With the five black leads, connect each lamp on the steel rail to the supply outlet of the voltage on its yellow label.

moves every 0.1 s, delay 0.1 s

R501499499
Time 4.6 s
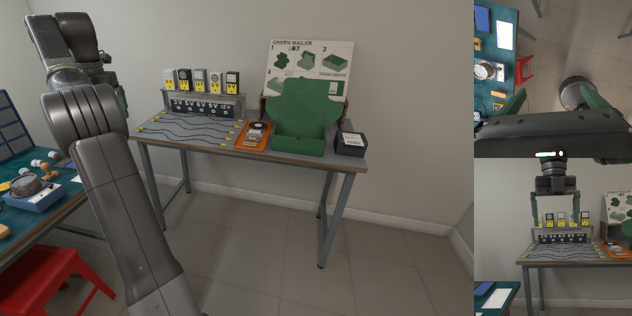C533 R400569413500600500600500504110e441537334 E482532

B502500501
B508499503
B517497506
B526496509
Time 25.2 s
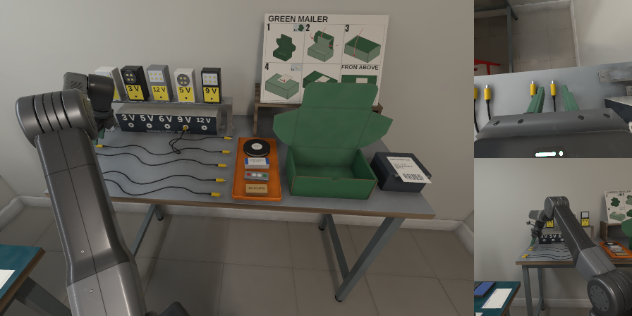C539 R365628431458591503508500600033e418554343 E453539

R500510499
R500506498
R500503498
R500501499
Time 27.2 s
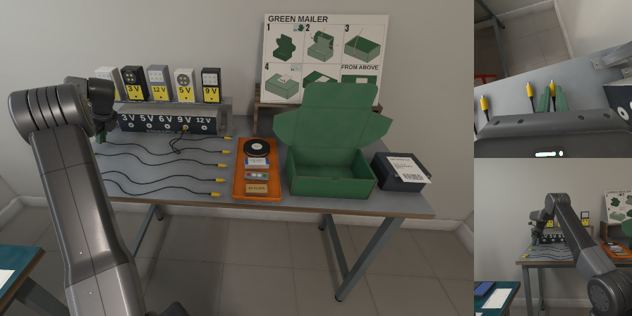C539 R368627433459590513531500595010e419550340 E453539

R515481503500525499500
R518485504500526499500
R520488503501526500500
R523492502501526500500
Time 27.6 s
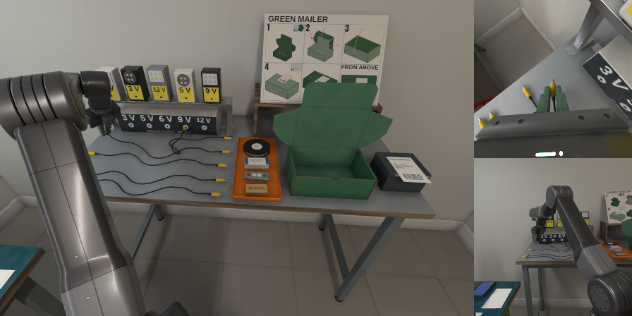C539 R375620435468591527565500576010e421543334 E453539

R525495502500526500500
R528498503500526500500
R530501502500526499500
R531502501500526499500
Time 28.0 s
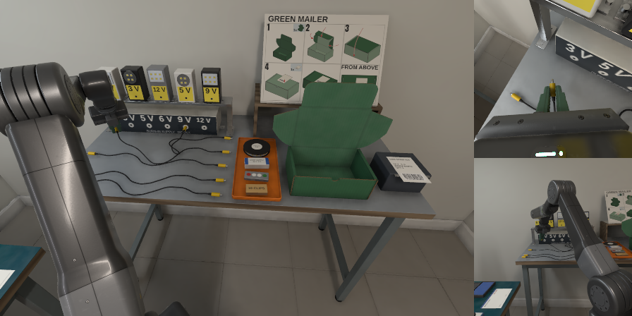C539 R386618436481591538589500546010e424538330 E453539

R531504502500526500500
R532506506500525500500
R531508510500524500500
R524511515500519500500
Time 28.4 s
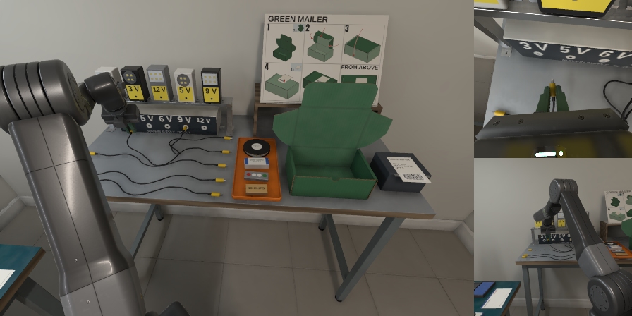C539 R400621439496591542600500509010e426537330 E453539

R516511519501512499500
R509509517501506499500
R503506513
R501502506
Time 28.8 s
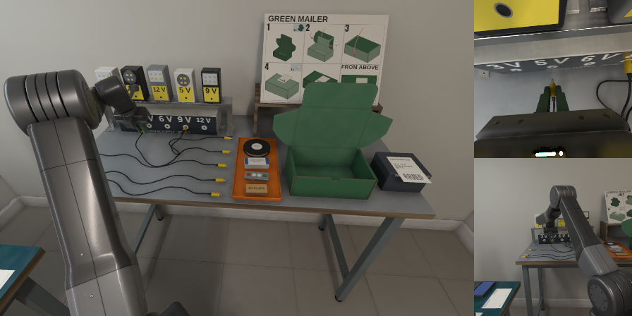C539 R406625446504591542600499493010e425543336 E453539

R500500501500500500500
hold
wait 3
R502499505500500501500
R503498510
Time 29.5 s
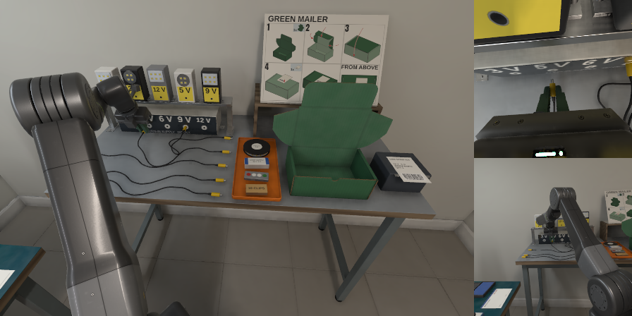C539 R406626448504591542600499493010e425545338 E453539

R503499512
R501498510500500500500
R501498510
R501498510
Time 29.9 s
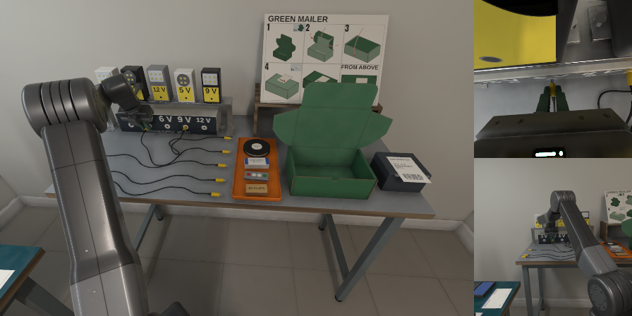C539 R407626452503591541600500493010e425548341 E453539

R500498509
hold
hold
R500498501
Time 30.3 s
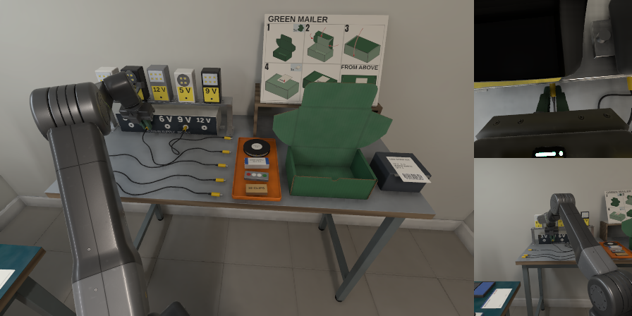C539 R407626455503591540600500493010e425551344 E453539

R500499499502499500524
hold
hold
hold
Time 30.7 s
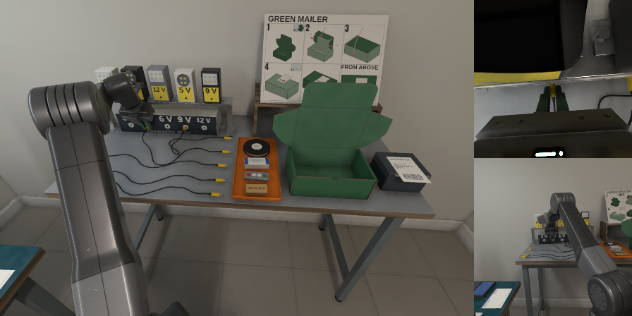C539 R407626454503591541600500493010e425550343 E453539

hold
hold
R500497496
R499489486
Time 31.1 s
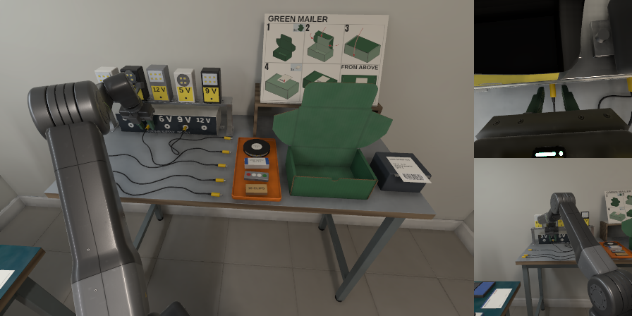C539 R407626454503591542600500493034e425550343 E453539

R497480475500499500500
R489476467500492500500
R480480465500483500500
R475489472500476500500
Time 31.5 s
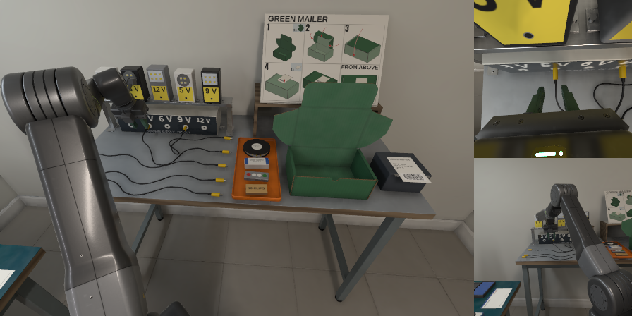C539 R404619444499591542600500502034e426541335 E453539

R473498481500473500500
R472504485500473500500
R472503485500472500500
R472502485500472500500
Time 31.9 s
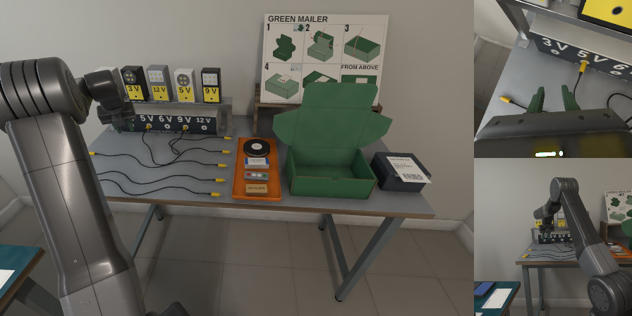C539 R392618435483591539591499541034e426536328 E453539

R473502485500472501500
R473503485499472501500
R473503485500472500500
R473503484500473500500
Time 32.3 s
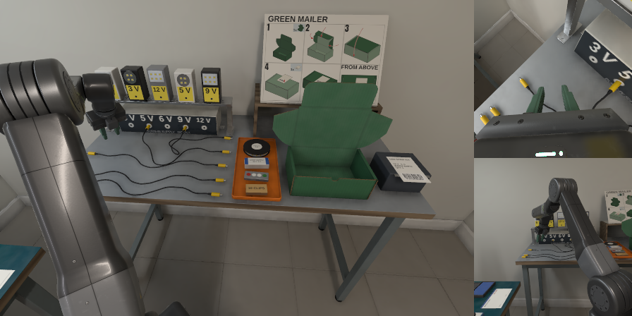C539 R380620429468591528567500575034e425537328 E453539

R474503484500473500500
R474503484500472500500
R475503484500473500500
R480502487500478500500
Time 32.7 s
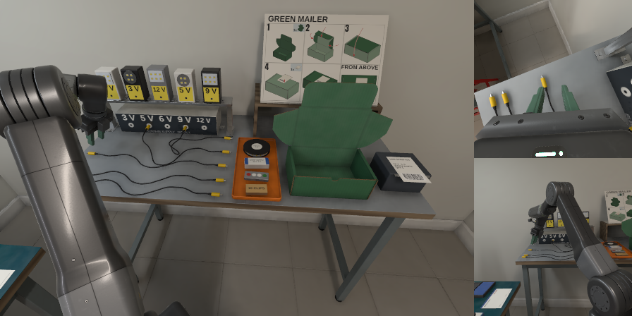C539 R367622422460591511526500597034e421541331 E453539

R486501490500484501500
R493500494499492501500
hold
R500499499500500500500
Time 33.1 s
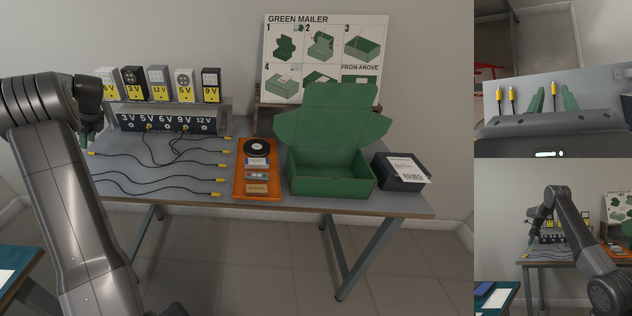C539 R363622420458591504512500599034e419543332 E453539

hold
hold
R500507499
R501515499
R501519498500501500500
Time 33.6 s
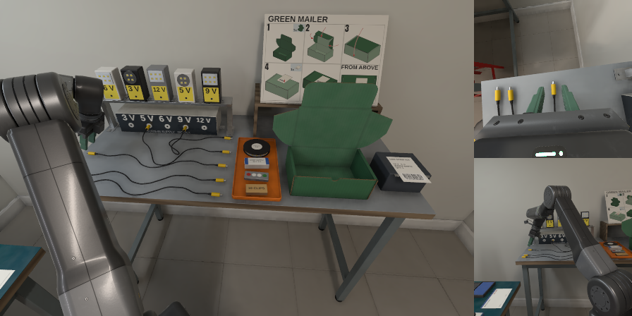C539 R363625420458591505512500599034e419543333 E453539

R501518498
R501514499
R501510499
R500506499
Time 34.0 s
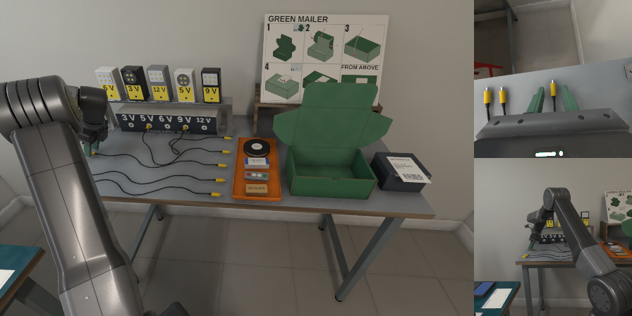C539 R363632419458591505513500599034e418545334 E453539

R500503499
hold
hold
R500499499501500500466
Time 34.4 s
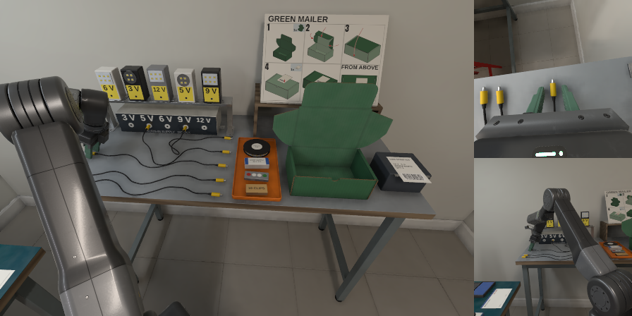C539 R363633419458591505513500599034e418545335 E453539

hold
hold
hold
hold
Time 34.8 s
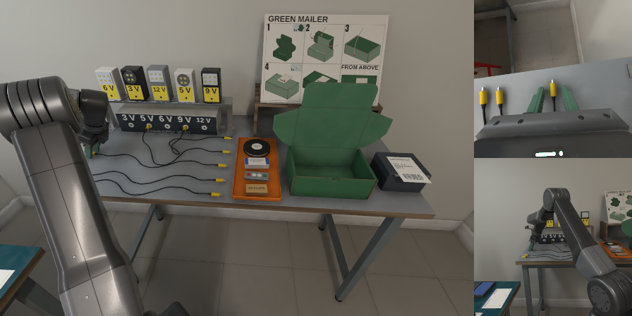C539 R363633419458591506513500599028e418545335 E453539

hold
hold
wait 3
R501492501500507500500
R503485503500515500500
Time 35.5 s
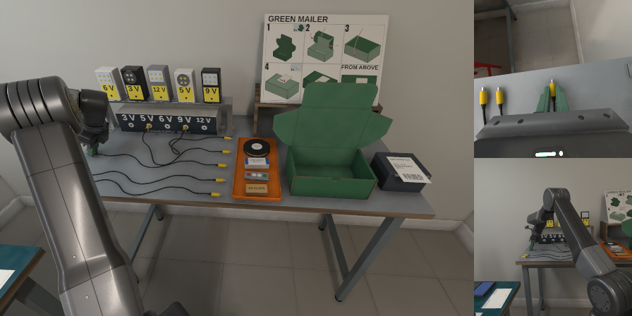C539 R363633419458591506514500599010e418545334 E453539

R504480505500522500500
R505479507500526500500
R507479508500528499500
R510481509500529499500
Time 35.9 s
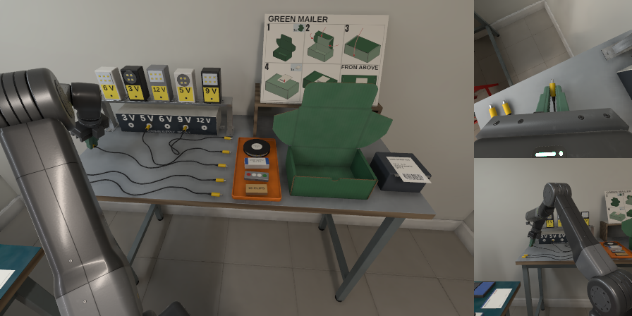C539 R365625422463591519546500589010e419541330 E453539

R511484510500529500500
R512487511501529500500
R515491512501528500500
R517494513500528500500
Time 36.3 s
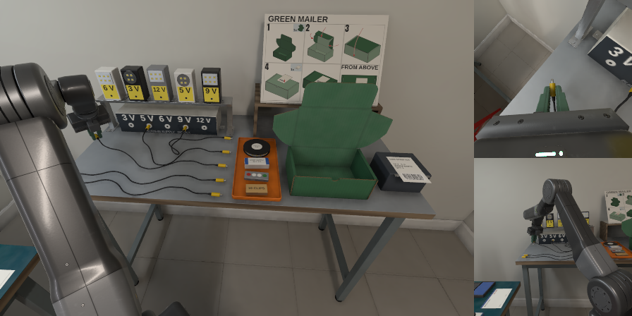C539 R370619427475591533579500561010e419538326 E453539

R520499514500529500500
R522503516500529500500
R523507520500528500500
R523509524501527500500
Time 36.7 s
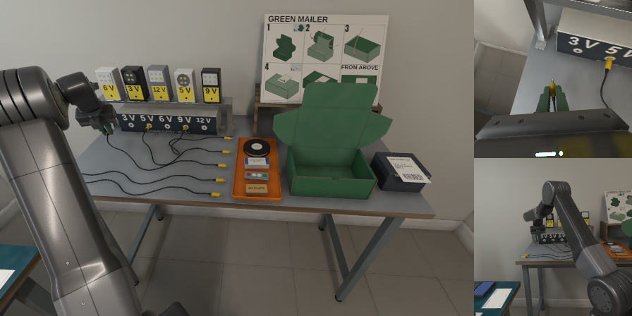C539 R379619434491591541597500522010e418539328 E453539

R518511526501521500500
R512511525500514500500
R507510521500508500500
R504507515
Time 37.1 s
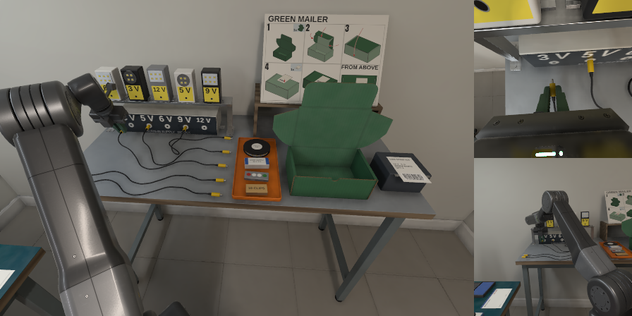C539 R386624446502591541600500494010e416548336 E453539

R501503507
hold
hold
hold
hold
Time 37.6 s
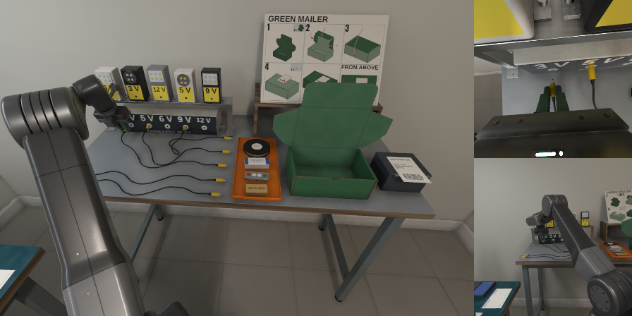C539 R386626449503591542600500493010e415552340 E453539

R502498505
R503498510499500500500
R502499512
R501498511
R501498510
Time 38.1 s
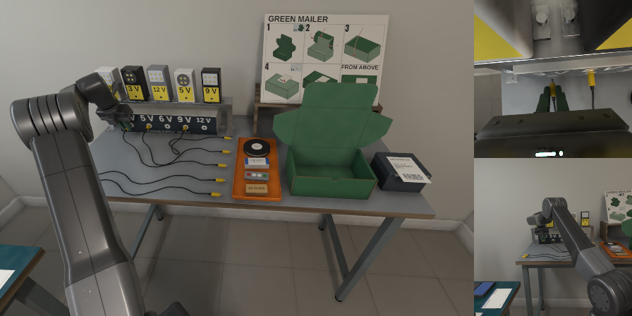C539 R387626452503591541600500493010e415556343 E453539

R500497511
R500497508
hold
hold
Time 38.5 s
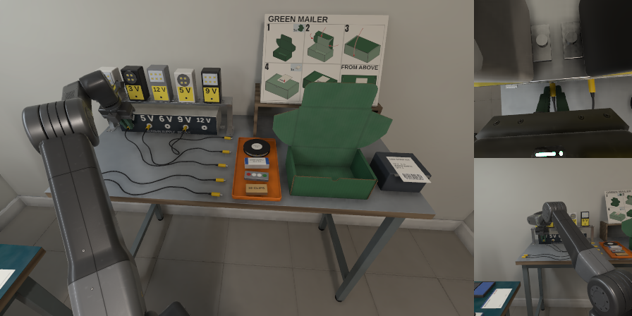C539 R388626456503592539600500493010e415560346 E453539

hold
R500498501
R500498499502500500523
hold
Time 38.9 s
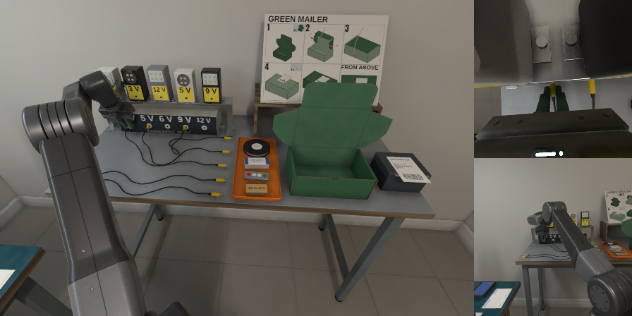C539 R388626456503592540600500493010e415560346 E453539

hold
hold
hold
hold
R500497497
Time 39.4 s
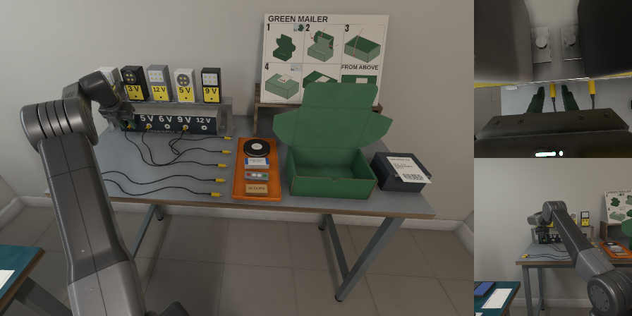C539 R388626456503591541600500493033e415559345 E453539

R499489486
R500480474501501500500
R512476462501506500500
R527480457500513500500
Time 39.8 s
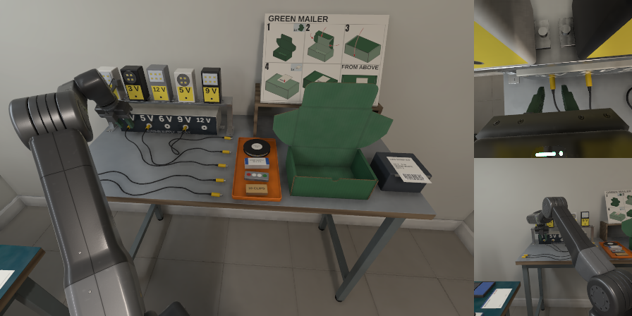C539 R387622450503591542600500493033e416552340 E453539

R542489459500519500500
R552498464500524500500
R557503466500527500500
R558503466499527499500
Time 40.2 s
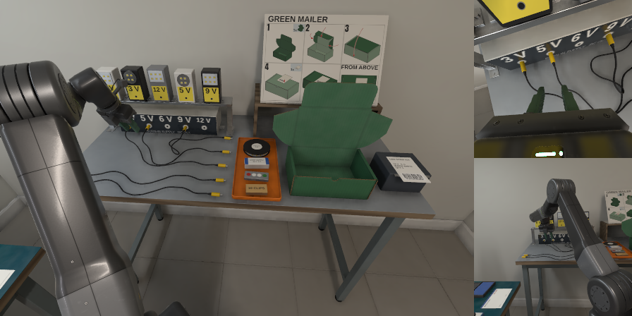C539 R407617432515591539593501462033e427534325 E453539

R557503466499527499500
R557503465500527499500
R557503465500527500500
R557503465499527500500
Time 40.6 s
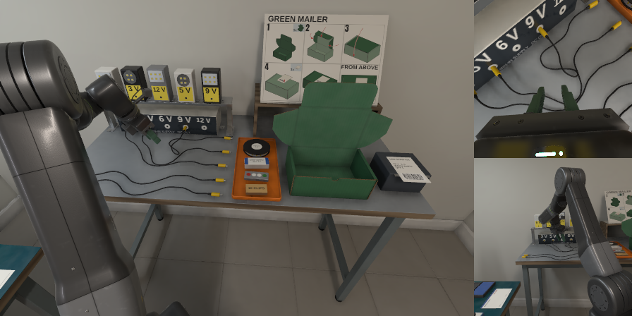C539 R428618419528591531574500433033e433528319 E453539

R557503465499527500500
R557503464500527499500
R556503464500527499500
R556503465499527500500
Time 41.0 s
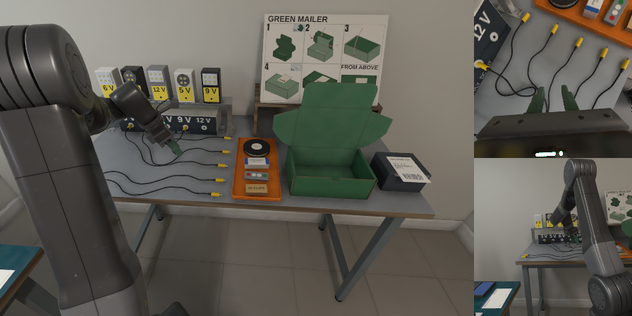C539 R453620404538591518542500409033e442523314 E453539

R556503465499527500500
R553503466500526499500
R543502471500521499500
R531501479500515500500
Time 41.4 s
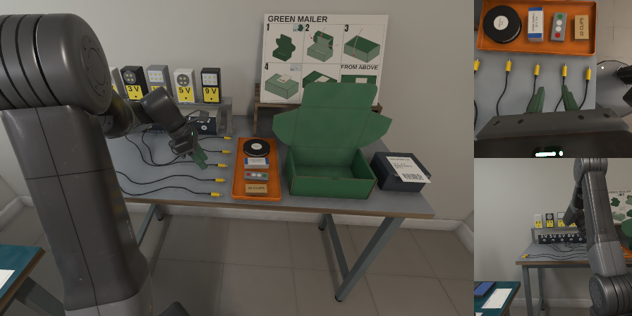C539 R476622389542591502504500400033e450520310 E453539

R516500489500508500500
hold
R500499499499501499500
hold
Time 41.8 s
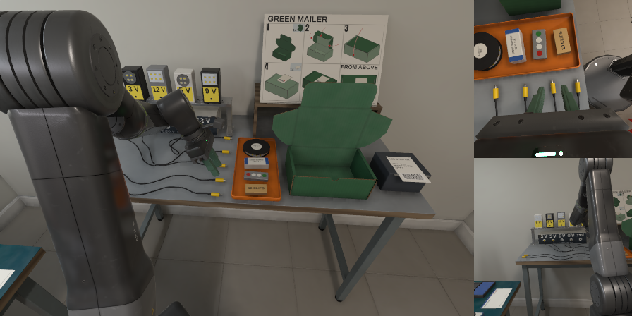C539 R485622384542591496490500401033e453520309 E453539

R500500500500500500500
hold
R500499499
hold
R500500499
R500507499500499500500
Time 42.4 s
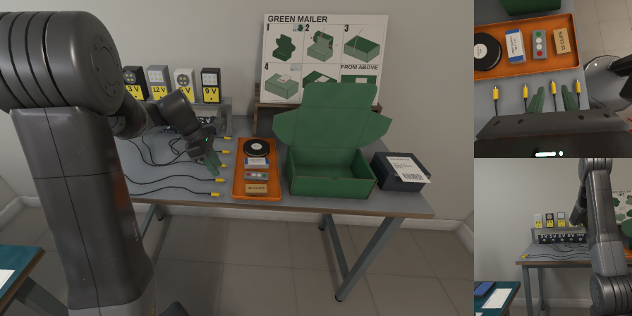C539 R485622384542591495489500401033e453520310 E453539

R500515500500498500500
R500519500500498500500
R500518500500498500500
R500514499
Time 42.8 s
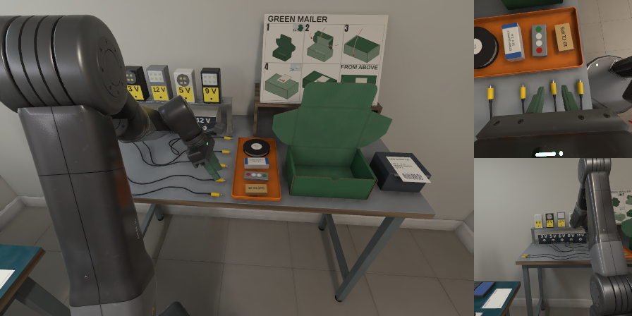C539 R485628384542591496491499400033e453521313 E453539

R500510499
R500506499
R499504499
hold
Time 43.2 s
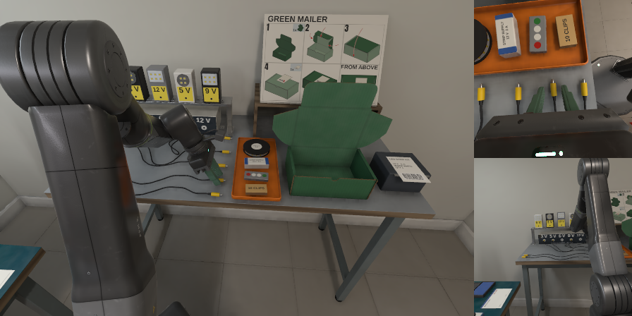C539 R485633384542591496492499400033e453523315 E453539

hold
R500499499501500500466
hold
hold
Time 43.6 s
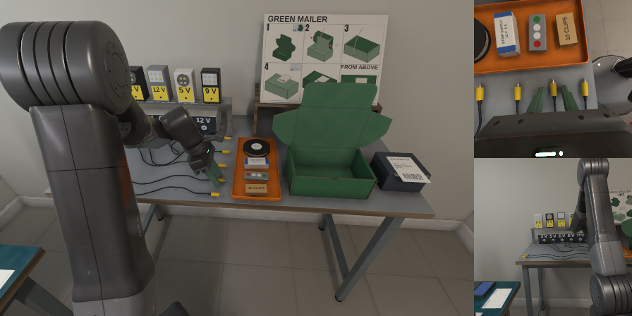C539 R485633384542591497492500400033e453523315 E453539

hold
hold
hold
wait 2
R499490503500493500500
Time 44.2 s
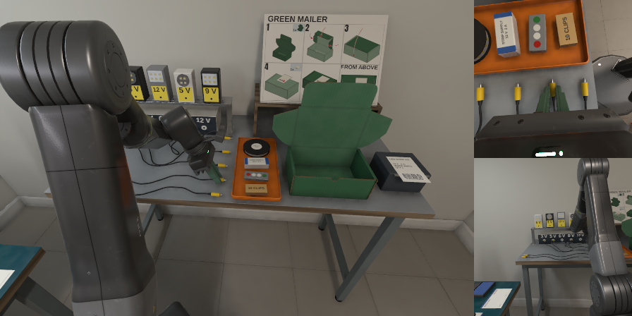C539 R485633384542591497492500400010e453523315 E453539

R497481508500485500500
R495475513500479500500
R494474517500475501500
R492477520500474501500
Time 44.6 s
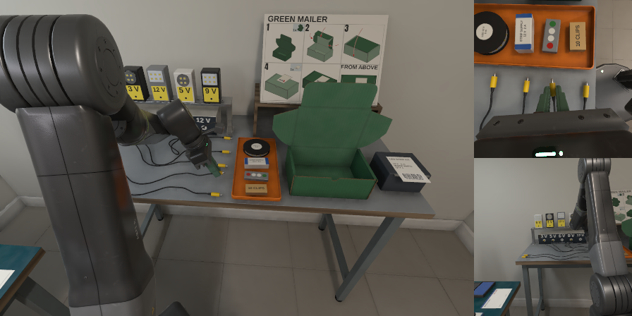C539 R484627388542591505512500401010e453520311 E453539

R491480523500474501500
R489486526500473501500
R488491528500473501500
R486496531500473500500
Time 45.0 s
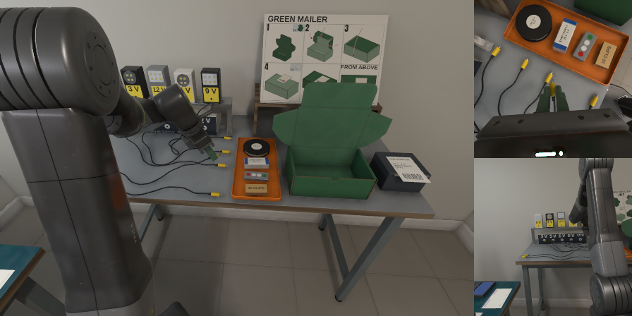C539 R480618398535591520550500413010e453519307 E453539

R484500533500473500500
R483503534500473501500
R484503534500473501500
R484503534500473500500
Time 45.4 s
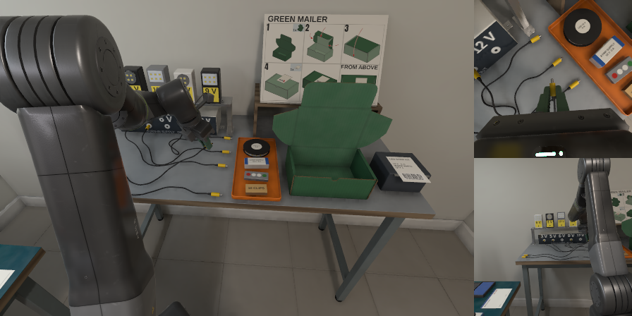C539 R473618413524592531580500440010e453522313 E453539

R483504534500473500500
R484506537499474501500
R486508539499476501500
R491509535500483500500
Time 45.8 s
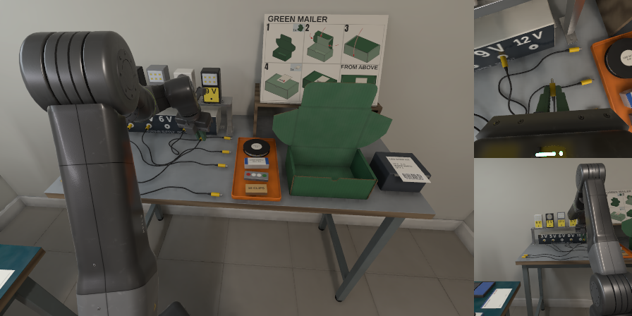C539 R466621429509592537597500476010e452527324 E453539

R495509528501491500500
R498508520501496500500
R500506514
R501502507
